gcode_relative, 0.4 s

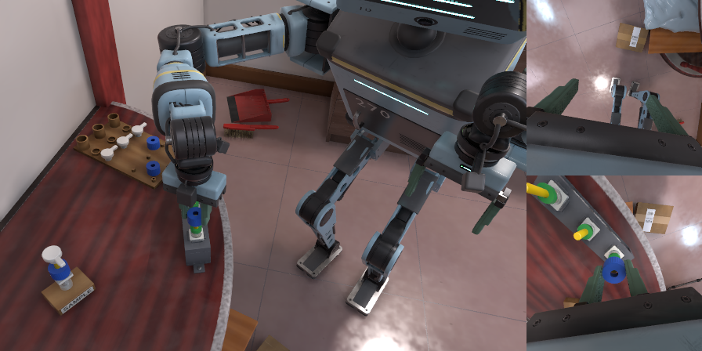R 583 -185 130, 0 -1 -100, -35 94 -1, 33. L 380 206 298, 0 0 -100, 0 -100 0, 110. Base. Camera 961 229 805, -59 -40 -70, -63 77 9

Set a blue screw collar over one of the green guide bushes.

T1 G91 G1 X0.0 Y-0.1 Z-30.4 A0.2 B0.1 C-0.5 S28.7
